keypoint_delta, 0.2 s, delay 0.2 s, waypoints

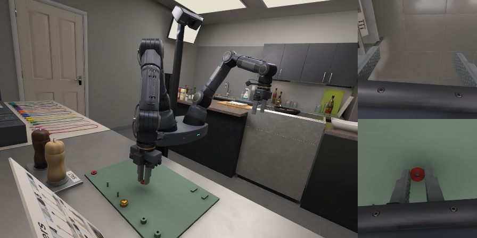R -87 387 571, 0 100 0, 85 0 -53, 20. L 463 152 964, 0 100 0, 71 0 71, 110. Base. Camera 1291, 3 25 97, 99 -11 0

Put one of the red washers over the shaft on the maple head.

R419450499511500497493500507 L500500500499500500499500500 B500500501
